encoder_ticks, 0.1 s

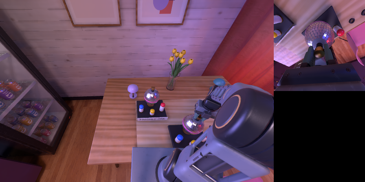R joints 36 0 129 0 51 168, 317 -187 253, 0 1 -100, -41 -91 0, 28. Torso joints 498. Base. Camera 20 168 776, 68 1 -73, 2 -100 0
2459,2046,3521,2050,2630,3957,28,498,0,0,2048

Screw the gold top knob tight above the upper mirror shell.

2457,2044,3522,2043,2626,3962,39,498,0,0,2048
